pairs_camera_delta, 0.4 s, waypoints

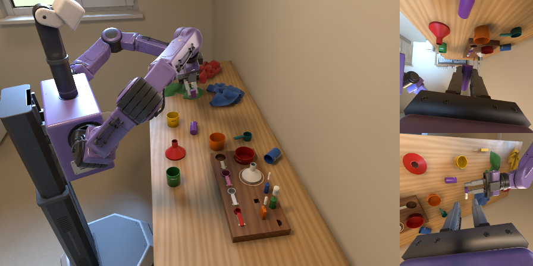R -33 -225 1129, 3 37 93, -24 -90 36, 28. L -30 -174 1278, 24 90 -36, 97 -24 6, 22. Base. Camera 844, 0 -79 -61

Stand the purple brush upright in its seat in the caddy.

R: position x=+3 y=+44 z=+115 rotation rx=+1.0 ry=-0.1 rz=+0.1 | L: position x=+0 y=+0 z=+0 grip=-22 | base forward=+0 left=+0 turn_left=+0.0
